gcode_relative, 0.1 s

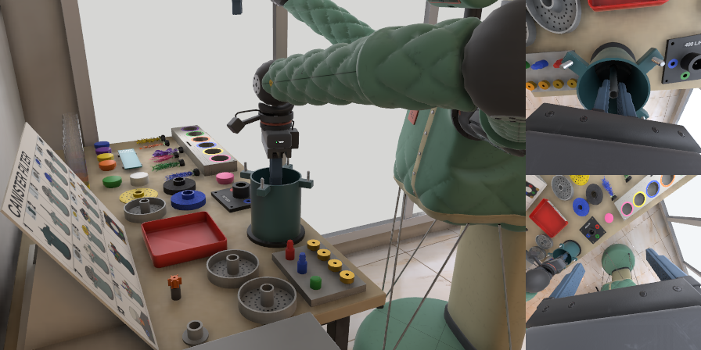R 609 -122 458, 0 0 -100, -9 -100 0, 110. L 557 201 121, 0 0 -100, 0 -100 0, 14. Base. Camera 674 1056 481, -10 -92 -37, -99 11 -1

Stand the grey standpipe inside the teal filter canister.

T2 G91 G1 X-0.1 Y-0.1 Z-0.5 A0.0 B0.0 C0.0 S25.5
